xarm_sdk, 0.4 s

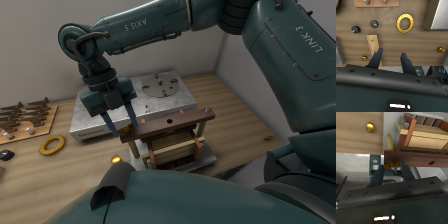R 339 23 1023, -33 -11 -94, 34 -94 0, 45. L 450 430 1037, 0 0 -100, -25 -97 0, 50. Base. Head -18 48. Camera 104 -24 1316, 64 -21 -74, -31 -95 0
right.set_servo_cartesian([339.3, 23.0, 1023.2, -179.8, 20.2, 20.0])
right.set_gripper_position(346)
left.set_servo_cartesian([449.8, 430.4, 1037.3, -179.8, -0.2, -14.2])
left.set_gripper_position(389)
base.move(0.0, 0.0, 0.0)
head.move(-18.0, 47.9)

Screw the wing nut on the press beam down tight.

right.set_servo_cartesian([340.2, 22.6, 1021.2, -179.4, 19.9, 20.1])
right.set_gripper_position(477)
left.set_servo_cartesian([450.1, 430.5, 1037.2, -179.8, -0.2, -14.2])
